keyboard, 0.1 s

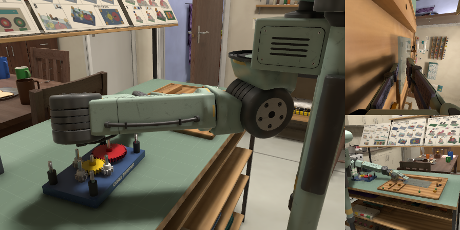R 6 353 1026, 45 30 84, 14 -96 26, 18. Base. Camera 384, 0 36 93, 100 0 0

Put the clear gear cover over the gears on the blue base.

> x18
